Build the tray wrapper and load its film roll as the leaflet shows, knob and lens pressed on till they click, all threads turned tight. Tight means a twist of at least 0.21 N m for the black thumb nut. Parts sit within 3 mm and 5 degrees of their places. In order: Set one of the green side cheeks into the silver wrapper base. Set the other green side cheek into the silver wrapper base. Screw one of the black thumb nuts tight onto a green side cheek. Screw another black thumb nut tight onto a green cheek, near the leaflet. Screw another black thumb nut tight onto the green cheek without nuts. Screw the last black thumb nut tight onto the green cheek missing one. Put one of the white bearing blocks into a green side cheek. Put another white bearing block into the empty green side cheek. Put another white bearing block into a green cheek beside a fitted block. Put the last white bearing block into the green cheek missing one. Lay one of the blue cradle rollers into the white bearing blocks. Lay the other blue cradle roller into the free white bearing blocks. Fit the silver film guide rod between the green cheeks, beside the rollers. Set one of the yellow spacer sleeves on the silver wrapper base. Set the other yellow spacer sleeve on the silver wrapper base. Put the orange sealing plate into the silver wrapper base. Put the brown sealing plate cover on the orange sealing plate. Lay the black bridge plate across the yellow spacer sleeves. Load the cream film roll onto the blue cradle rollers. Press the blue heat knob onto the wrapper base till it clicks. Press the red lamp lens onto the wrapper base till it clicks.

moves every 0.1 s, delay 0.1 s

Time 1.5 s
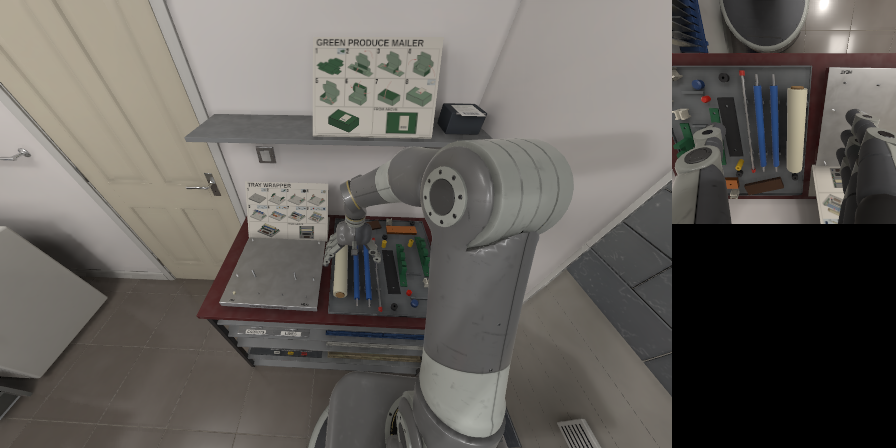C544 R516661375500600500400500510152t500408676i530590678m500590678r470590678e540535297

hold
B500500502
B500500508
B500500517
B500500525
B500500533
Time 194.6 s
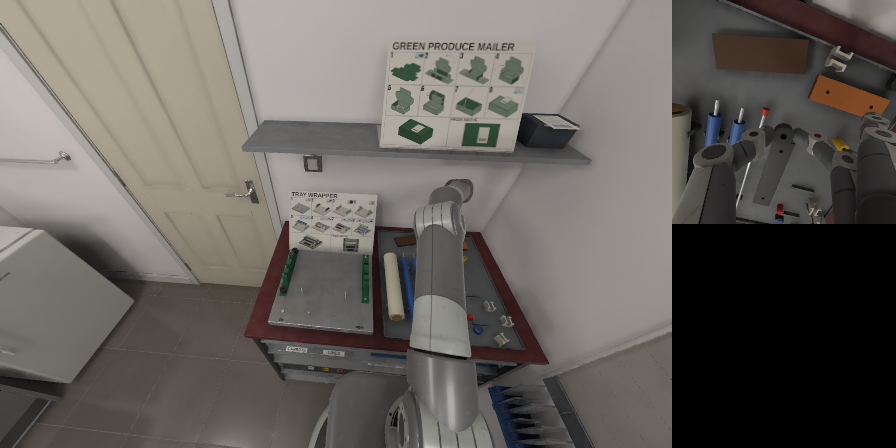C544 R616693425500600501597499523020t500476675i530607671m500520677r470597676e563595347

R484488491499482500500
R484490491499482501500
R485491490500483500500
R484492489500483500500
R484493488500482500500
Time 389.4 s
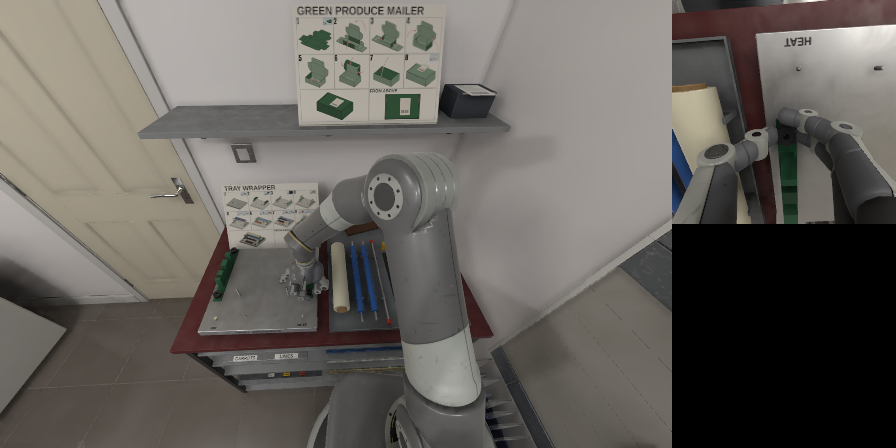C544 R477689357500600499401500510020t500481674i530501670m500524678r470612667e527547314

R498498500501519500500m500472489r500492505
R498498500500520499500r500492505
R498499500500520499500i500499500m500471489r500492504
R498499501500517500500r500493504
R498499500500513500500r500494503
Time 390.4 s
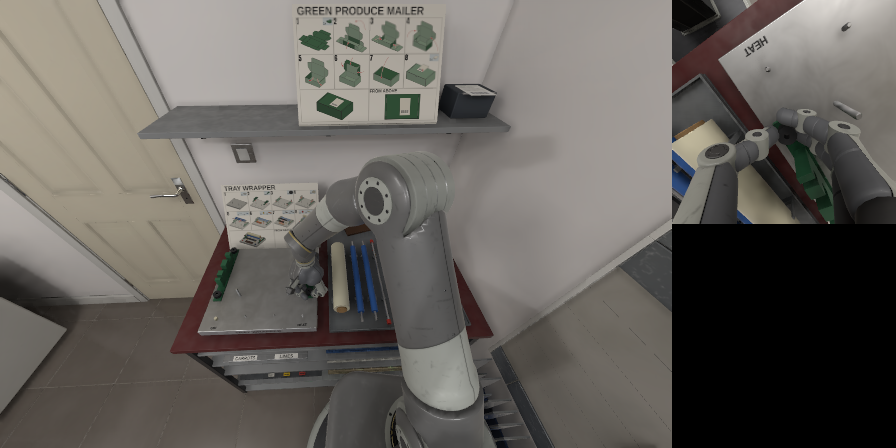C544 R477689357500600499413500550020t500481674i530499670m500525679r470595676e523546311

hold
hold
R500500500500500500500
hold
hold
hold
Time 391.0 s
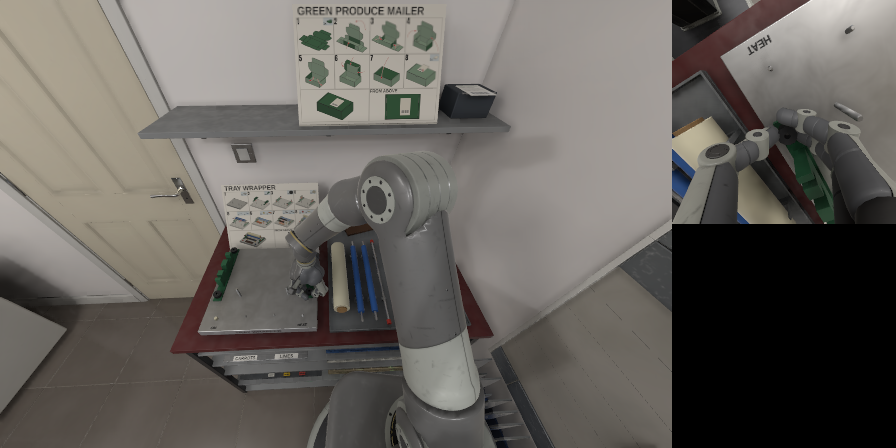C544 R477689357499600500412499547020t500482674i530499670m500525679r470595676e524545312

Rt500517493m500476491
Rt500506498m500492498
Rt500499500i500501500m500501500
Rt500498500i500502500m500502500
Rt500497500i500504501m500503500
Rt500496500i500505501m500503500
Rt500493501i500517505m500503500r500514492
Rt500493501i500519506m500500499r500517491
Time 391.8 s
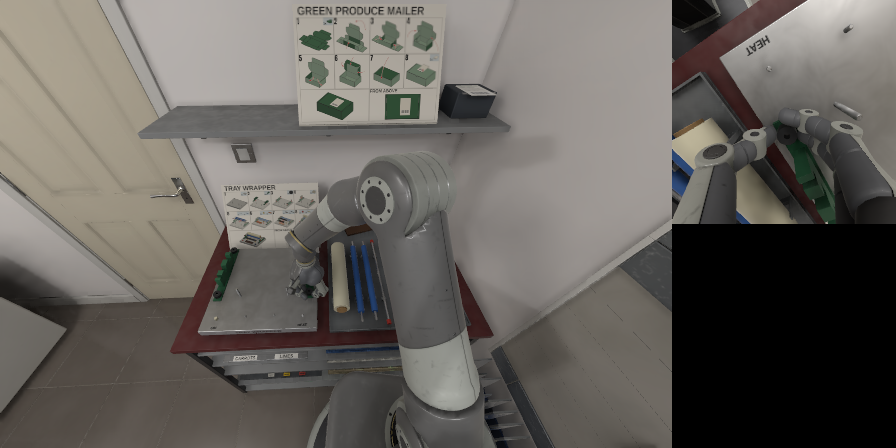C544 R477689357499600499412500548028t500478675i530503670m500529679r470595676e524545311

Rt500496501i500517506m500497499r500517490
Ri500511503r500516489
Ri500506502r500512491
Rt500499500i500504501r500509492
hold
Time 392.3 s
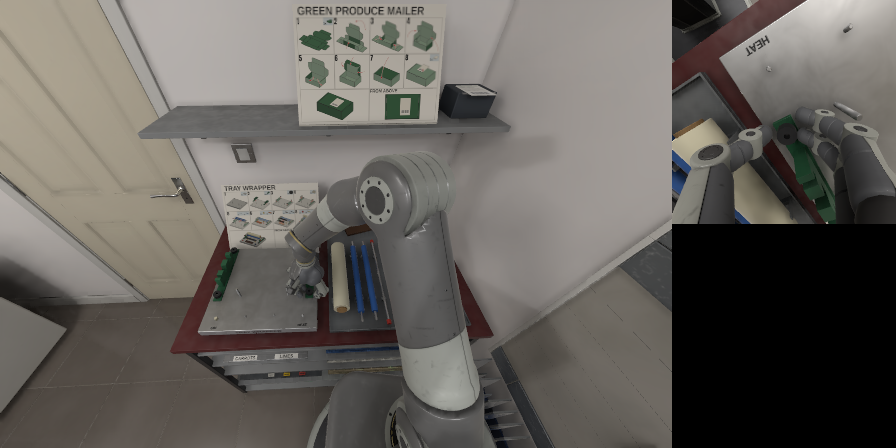C544 R477689357499600499412500548032t500472676i530524677m500528678r470620661e524545311

Rr500503497
Rm500498500
Rt500498500i500503500m500501500
Rm500501500
R500498500500501500500
R499492500500503499500
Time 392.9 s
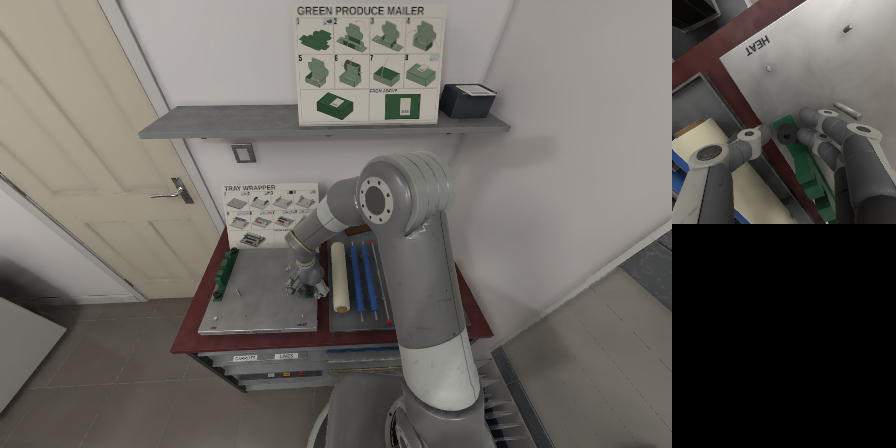C544 R477689357499600499413500549035t500470676i530528678m500528678r470625657e524545311

R498485500500503499500
R498480500500502500500
R499478501
R500479500500500500500
R500482500
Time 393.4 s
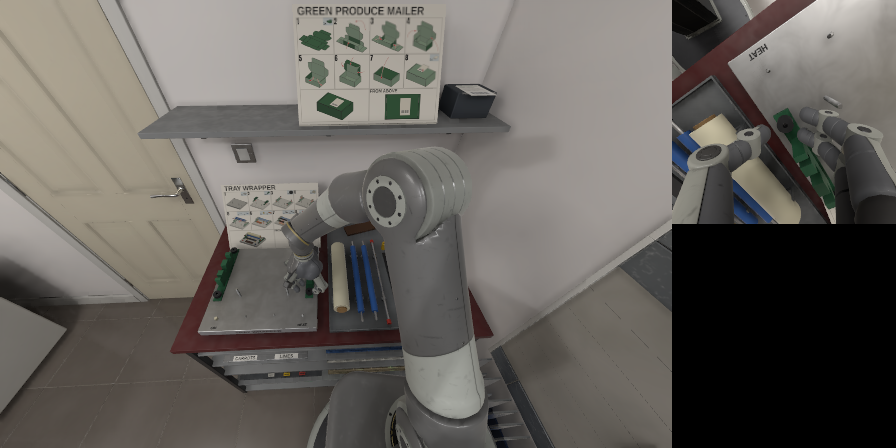C544 R477679357500600500414500552035t500470676i530529678m500528678r470625657e525542307

R500490500
R500497500
hold
hold
Rt500499500
Rt500491504i500514504m500509503
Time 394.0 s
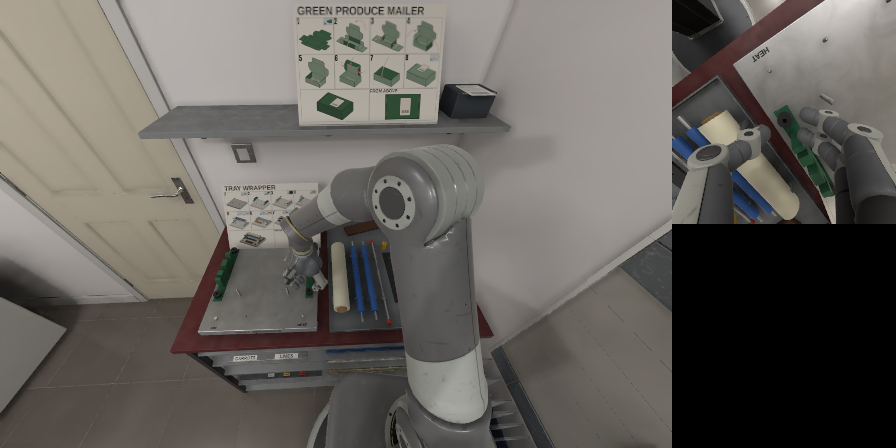C544 R477676357500600500414500552035t500470676i530529678m500528678r470625657e527540304

Rt500471507i500544504m500529505
Rt500451504i500576490m500544503
Rt500448497i500571482m500547498
Ri500545481m500536494
Rt500480494i500517490
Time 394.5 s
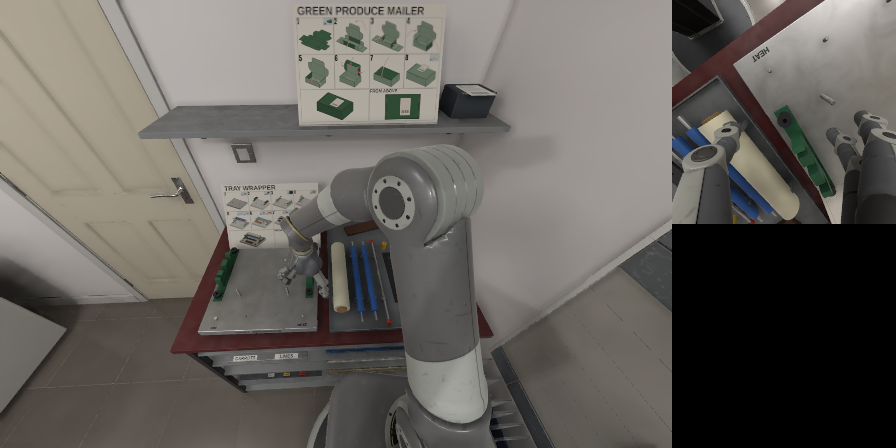C544 R477676357500600500414500552133t500421681i530608670m500578682r470625657e527540304

Rt500491496i500507494
Rt500496498i500508494
R501499500t500502499i500510491m500496500
R505496500500501500500t500511499m500488500
R510492500500502500500m500488500
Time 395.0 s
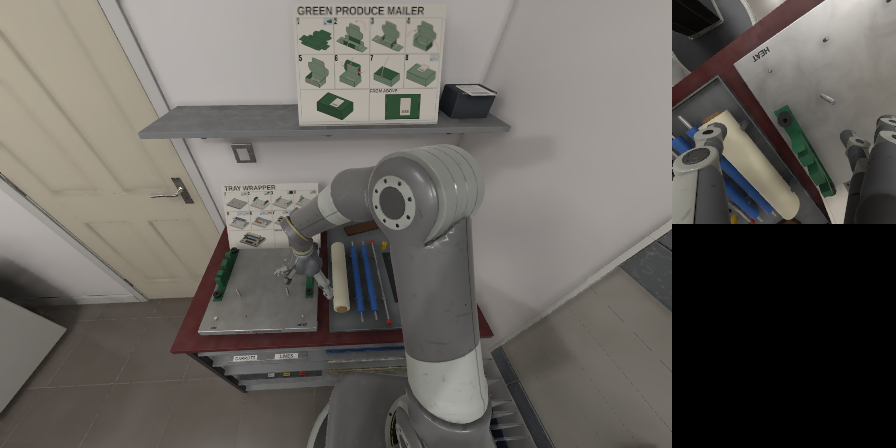C544 R477675357500600500414500552152t500411677i530621660m500587678r470625657e527540304

R517491500500503500500t500510499m500489499
R523493499500505500500t500508500m500489500
R529495499500506500500t500507500m500488500
R534496500500506500500t500506500m500488500
R537497499500507500500t500507500m500488500
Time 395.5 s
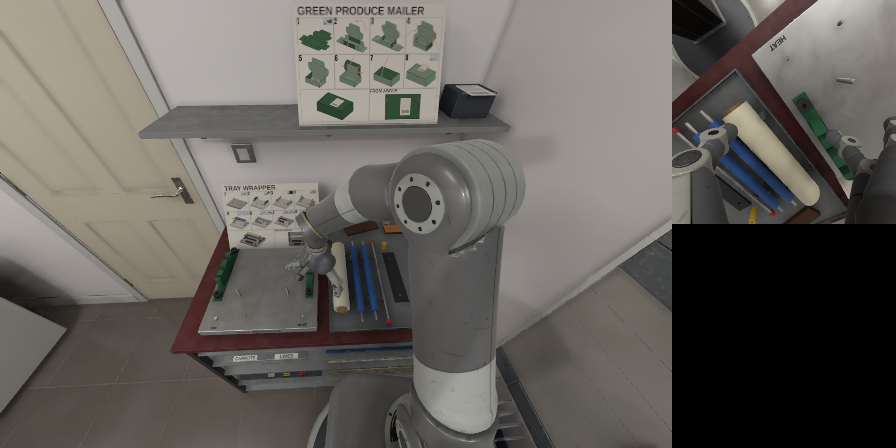C544 R489672357500600500419500559118t500425676i530624657m500567678r470625657e532536299

R538498499500508500500t500507500m500488500
R538498499500508500500t500508499m500488500
R539499499500508500500t500509499m500488500
R539499499500508500500t500509500m500488500
R539500499500509500500t500509500m500488500
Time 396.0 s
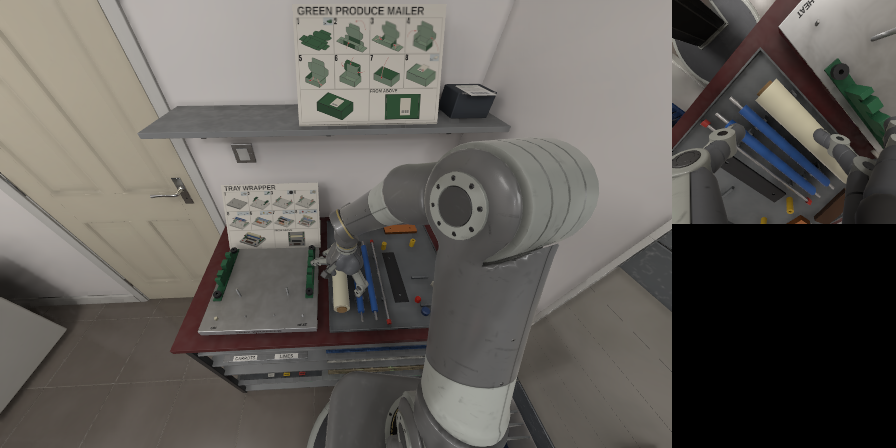C544 R511671357499600500429499570090t500436676i530624657m500549678r470625657e539533292

R538500499500509500500t500510500m500488500
R538500499500509500500t500510500m500488500
R539499499501509499500t500510500m500495500
R539500499500509499500t500512500m500495500
R538500499500509500500t500512500m500496500
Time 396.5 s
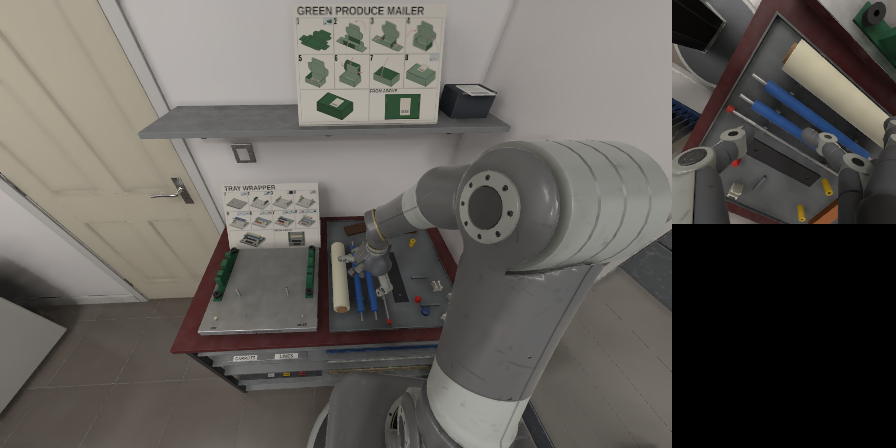C544 R532671356499600502442498582062t500449676i530624657m500534678r470625657e544531287

R538500500500509500500t500512500m500497500
R539500499500509500500t500512500
R539500499501509500500t500503500i500499501m500494499r500499501
R538500499501510499500t500511497i500496504m500480494r500495505
R538499499500509499500t500503499i500501500m500498499r500500501
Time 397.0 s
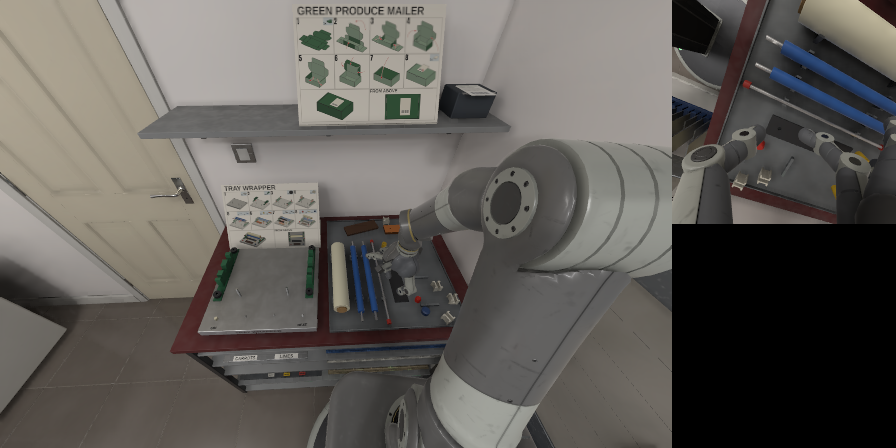C544 R554671356498600503458497591041t500463676i530624657m500528677r470624657e549530286

R538499499500509500500t500503500m500507501r500501499
R539500499500509500500m500511503
R539501499500509499500m500506502r500502498
R538501499501509499500r500504497
R538501500501509500500
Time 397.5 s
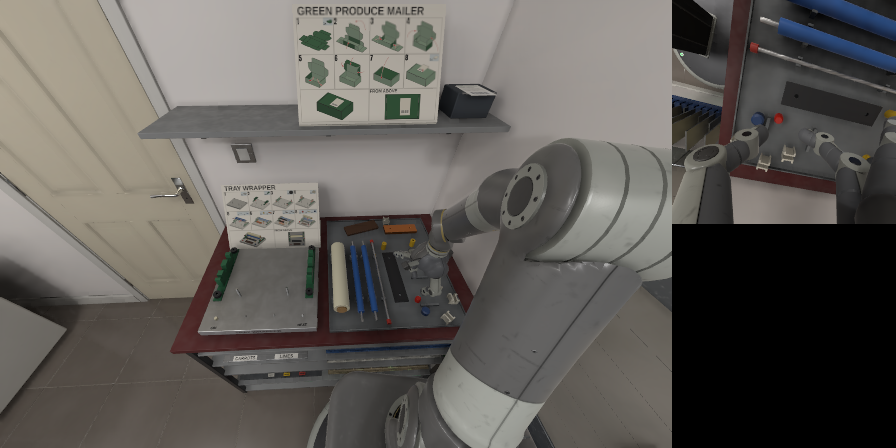C544 R575671355499600503475497597040t500467675i530625657m500530678r470622659e555531287

R539502499500509500500r500502498
R538504499500508499500
R538505499500508499500
R537508499501508500500
R536511499501507500500
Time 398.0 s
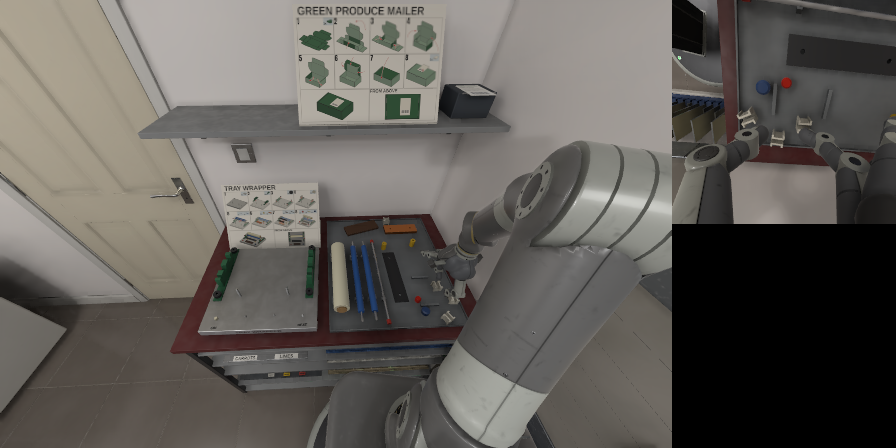C544 R597673355499600504491496600040t500467676i530625657m500531678r470625657e562534291

R532514500500506499500
R527517500500506499500
R519519499501506500500
R512519499501504500500
R505516500500502499500
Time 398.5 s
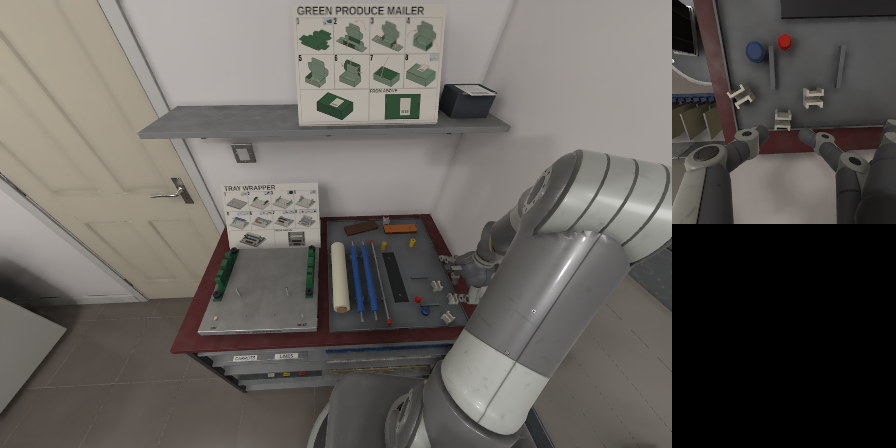C544 R612682355499600504503496600040t500467676i530625657m500531678r470625657e571539298

R501513501500502499500
R500507500
hold
hold
hold
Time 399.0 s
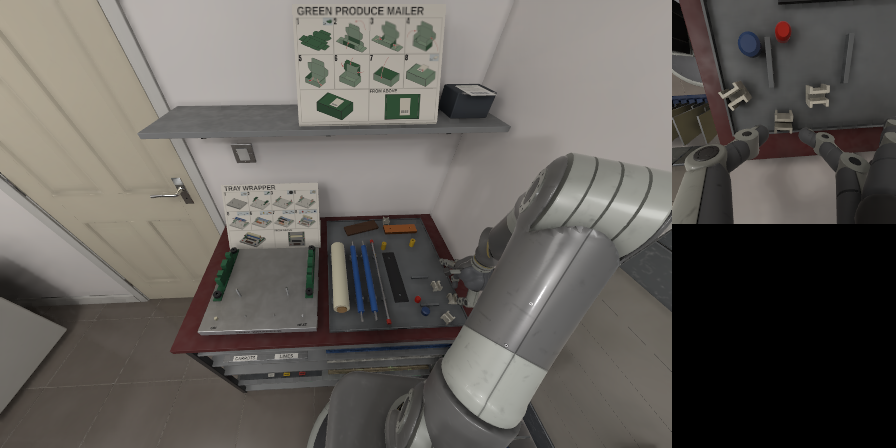C544 R613687355500600504505496600040t500467676i530625657m500531678r470625657e574542301

hold
hold
R499505501500499500500
R499511502
R500514502500499500500
R501514501
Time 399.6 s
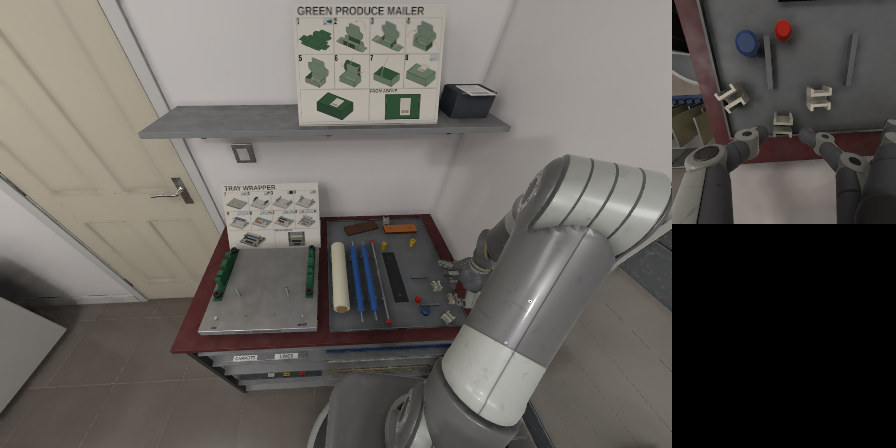C544 R612690355500600504504496600040t500467676i530625657m500531678r470625657e574543303

R500513499
R500511500
R500508500
R500505500
hold
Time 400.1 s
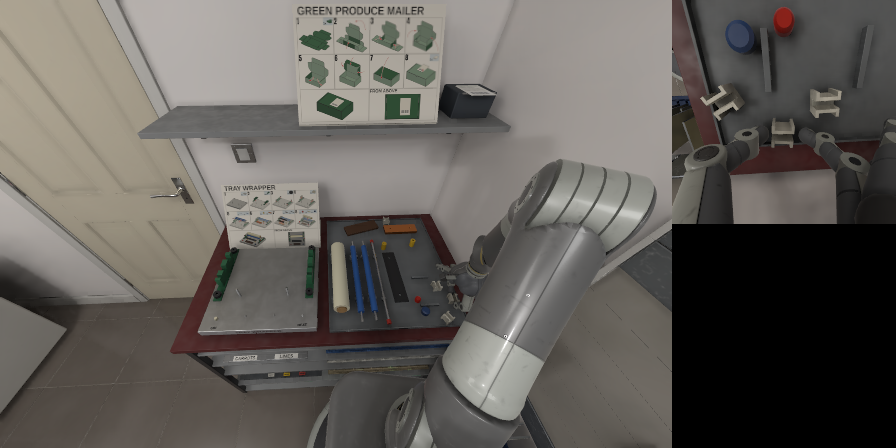C544 R612696356500600504504496600040t500467676i530625657m500531678r470625657e577547306

R500501499
Rt500503500m500495500
Rt500511500m500489500
Rt500503500i500499501m500495499r500499501
Rt500501501i500500499m500497500r500499500
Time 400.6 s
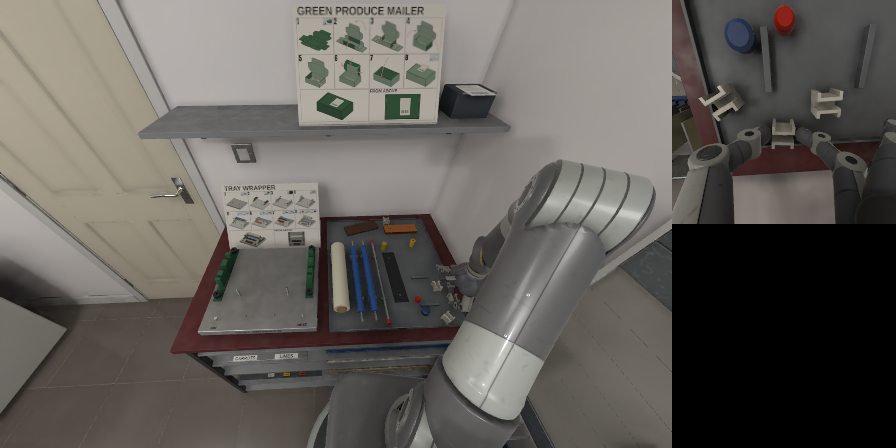C544 R612696355500600504503496600028t500472676i530625657m500524678r470625657e577547306

Rt500504500m500496500
Ri500501499r500501499
Rt500505500
Rt500503499i500499502m500493498r500499501
Rt500507497i500493506m500486495r500495505
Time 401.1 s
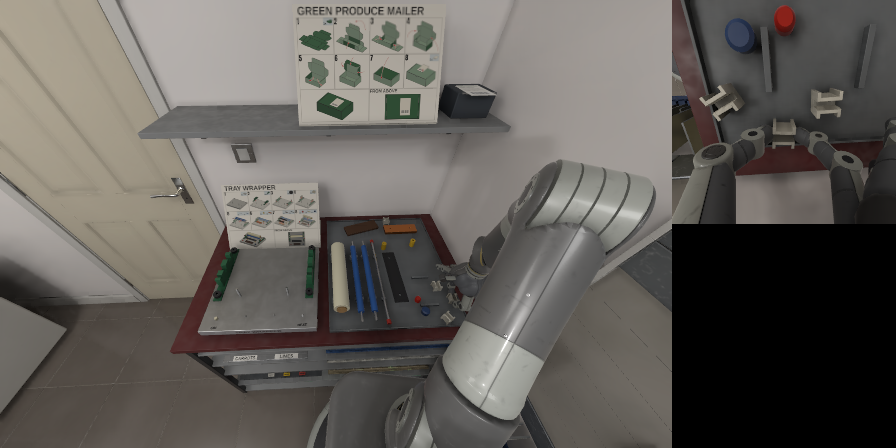C544 R612696355500600504504496600025t500474676i530625656m500523679r470625656e577547306

Rt500512496m500480492r500493506
Rt500512495i500490508r500492506
Rt500513495i500494505m500480492r500492506
Ri500496503r500492506
Rt500513496i500498501r500492505
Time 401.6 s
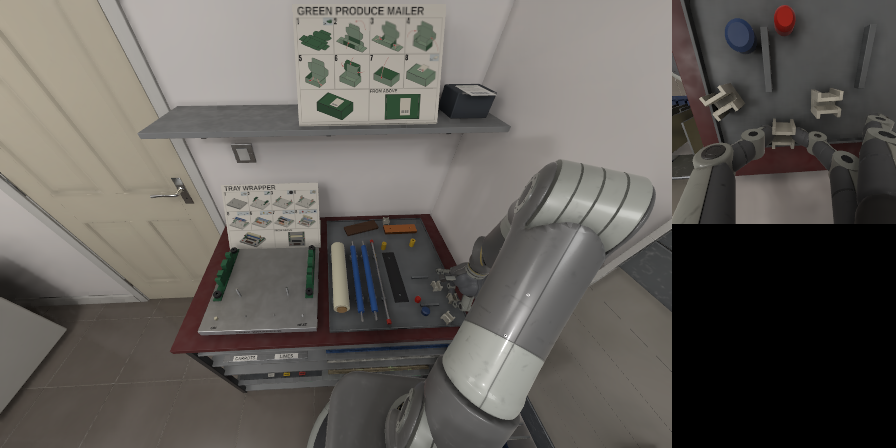C544 R612696355500600504503496600022t500475675i530611668m500521678r470615665e577547306

Ri500498501m500479492r500492505
R500498500i500498501r500492505
R500490500500501500500i500496503r500492505
R499479500500502500500i500495503r500492505
R495468501500505501500i500497502r500493504
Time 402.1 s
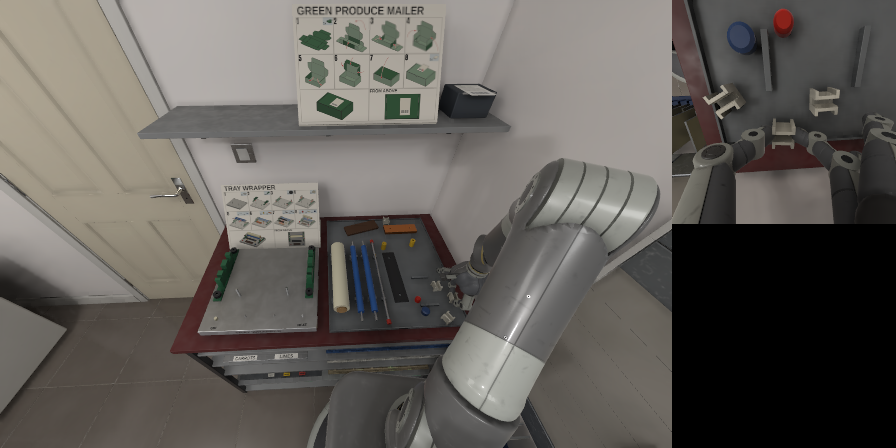C544 R612693355500600504505496600022t500475676i530607671m500520678r470602673e577546305

R489462502499509502500i500500499
R479460504499512502500i500499500r500498501
R468462506499513502500
R459470508499514502500i500495503r500499500
R453479509499515503500
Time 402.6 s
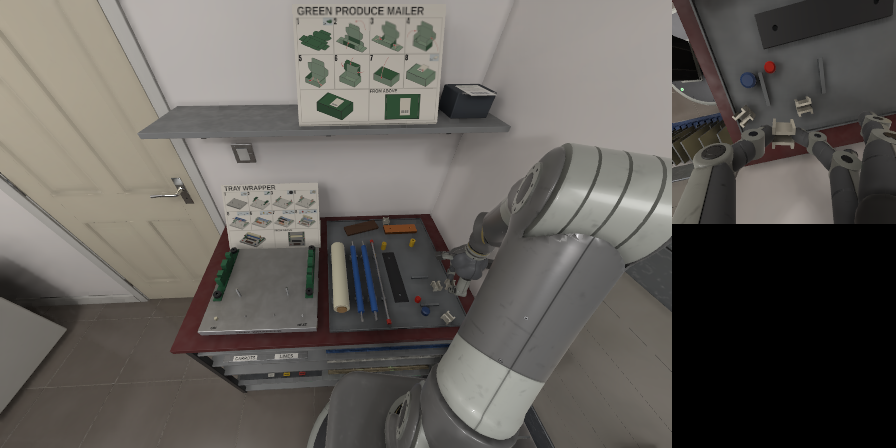C544 R601673358498600504525496597022t500475676i530603672m500520678r470597676e565536295

R450487509499515503500
R449491510500515503500r500498500
R448495510500516503500
R448498509500516503500
R448500509500516503500
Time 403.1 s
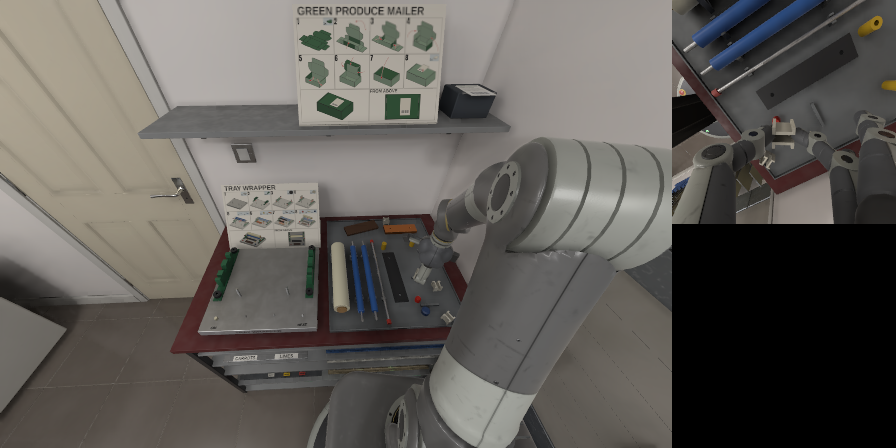C544 R572667363495600505553499585022t500475676i530599675m500520678r470594676e553532290

R448500509501516504500
R448500510501517504500
R448500509501517503500
R448500510502516503500
R448500509502516503500
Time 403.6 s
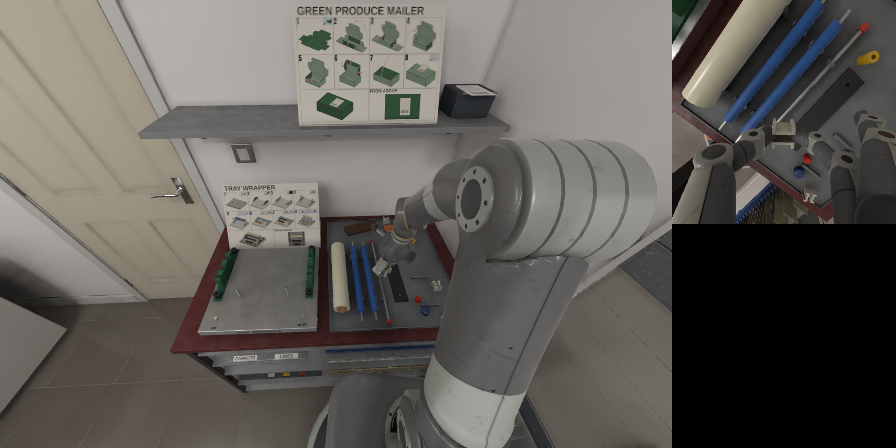C544 R543667368492599508577501564022t500475676i530599675m500520678r470594676e545531289

R448500509501517503500
R448500509502517503500
R448500509502516502500
R448500509502515502500
R447501509502515503500
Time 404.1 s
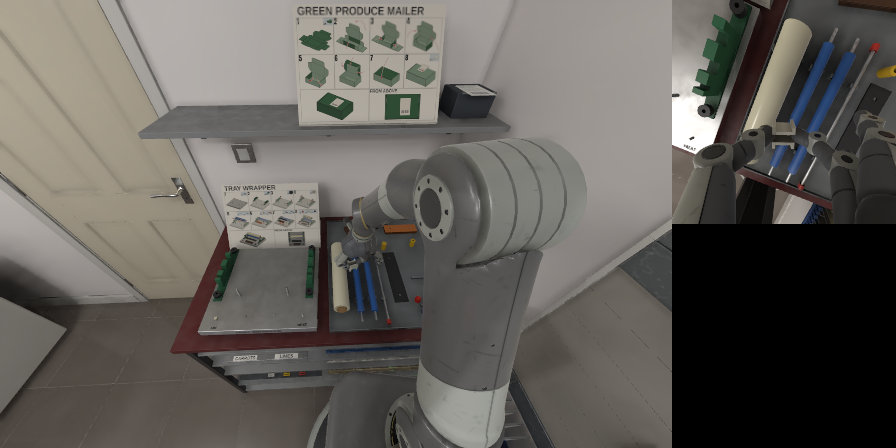C544 R514667373491599514593503537022t500475676i530599675m500520678r470594676e535532291

R447501509502515503500
R449502509502514502500
R450504508502512501500
R456507508502511501500
R465508506502509501500
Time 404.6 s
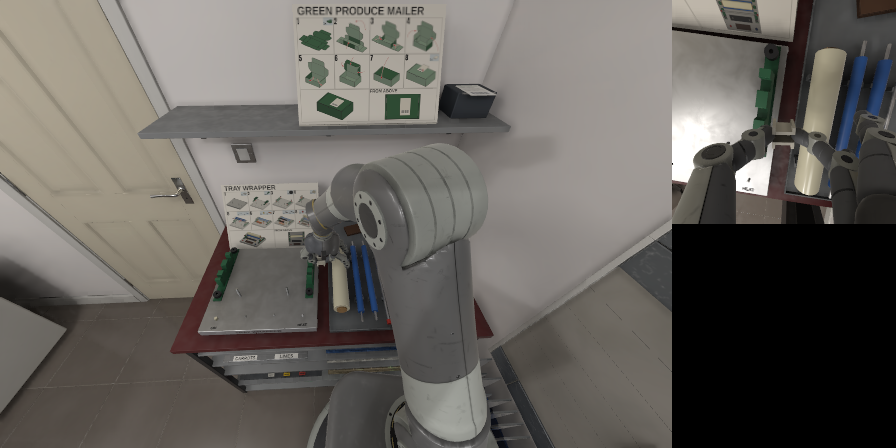C544 R485669378493598519599505511022t500475676i530599675m500520678r470594676e521537295

R479511504502506501500
R490512501
R497507501
R500502500500500501500
hold
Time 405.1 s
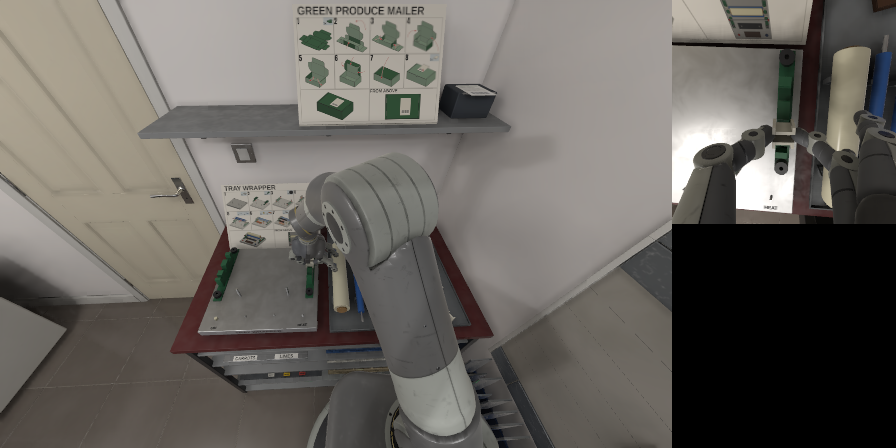C544 R477674379493598521600506504022t500475676i530599675m500520678r470594676e512541297

hold
R500500500
R500501501
R500502502
R500502502
R500502500
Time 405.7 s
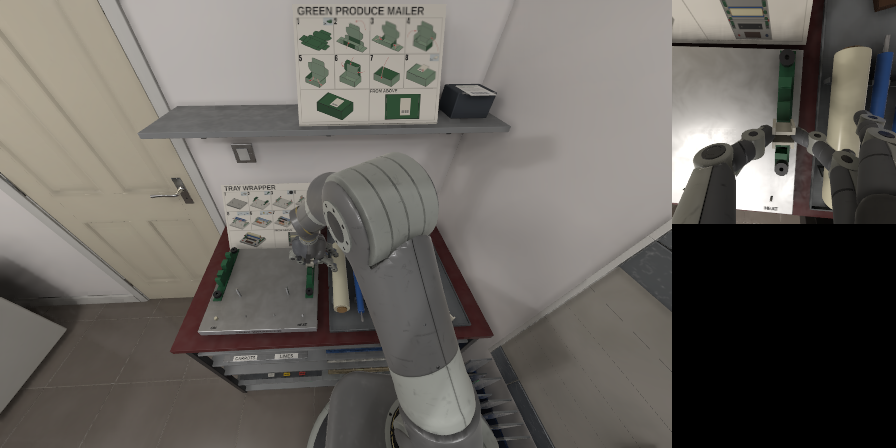C544 R477674380493597521600506504022t500475676i530599675m500520678r470594676e513541298

R500502499
R499502500
R499502499
R500502498499500500500
R500502498498500499500
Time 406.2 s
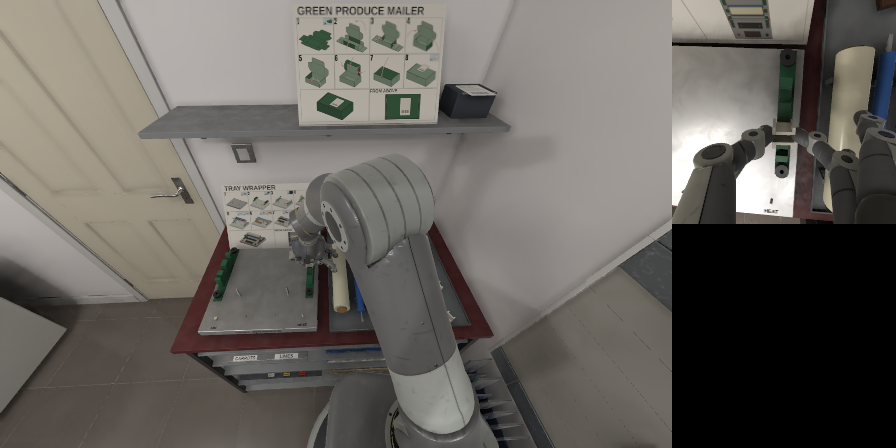C544 R476675380493597521600506504022t500475676i530599675m500520678r470594676e512541299

R499502500497500498500
R499502502494500496500
R499502503491500495500
R498503504490501494500
R498504504490500494500
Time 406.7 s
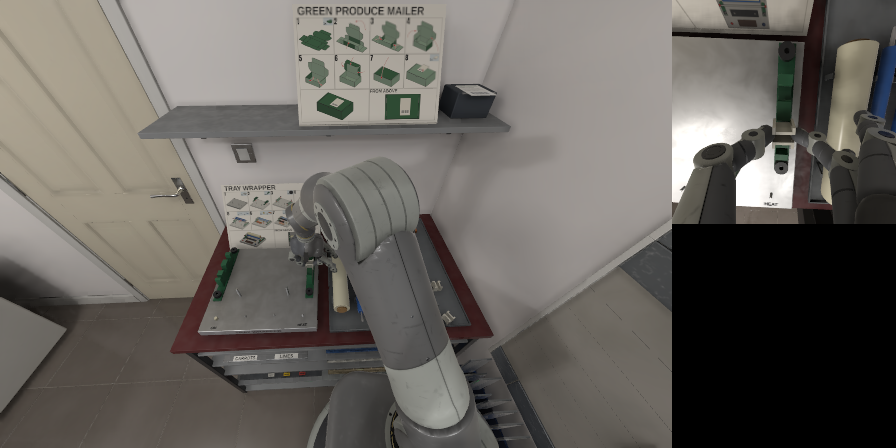C544 R476676380498599512600501503022t500475676i530599675m500520678r470594676e509545302

R499504503492500495500
R500505502496500497500
R500505500
R500504500
R500505500
